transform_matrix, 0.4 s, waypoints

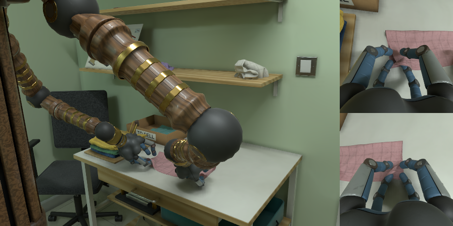R 573 -285 38, 74 15 -65, -43 -65 -63, 34, tips 0 -27 179, 27 0 179, 0 27 179, -27 0 179. L 573 -7 38, 74 -16 -65, 42 -65 63, 34, tips 0 27 179, 27 0 179, 0 -27 179, -27 0 179. Base. Camera -358 -874 617, 76 59 -28, 61 -79 -4
right matrix: 0.518 -0.425 0.742 0.573 -0.748 -0.646 0.152 -0.285 0.414 -0.634 -0.653 0.038; gripper: 0.034; thumb: 0.000 -0.027 0.179; index: 0.027 0.000 0.179; middle: 0.000 0.027 0.179; ring: -0.027 0.000 0.179
left matrix: 0.524 0.421 0.740 0.573 0.743 -0.651 -0.156 -0.007 0.416 0.632 -0.654 0.038; gripper: 0.034; thumb: 0.000 0.027 0.179; index: 0.027 0.000 0.179; middle: 0.000 -0.027 0.179; ring: -0.027 0.000 0.179
base: 0.000 0.000 0.000

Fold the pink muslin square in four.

right matrix: 0.538 -0.526 0.658 0.534 -0.780 -0.606 0.153 -0.287 0.318 -0.596 -0.737 0.057; gripper: 0.045; thumb: 0.000 -0.033 0.179; index: 0.032 0.000 0.179; middle: 0.000 0.032 0.179; ring: -0.032 0.000 0.179
left matrix: 0.509 0.454 0.731 0.533 0.777 -0.609 -0.162 -0.010 0.371 0.651 -0.663 0.058; gripper: 0.045; thumb: 0.000 0.033 0.179; index: 0.033 0.000 0.179; middle: 0.000 -0.033 0.179; ring: -0.033 0.000 0.179
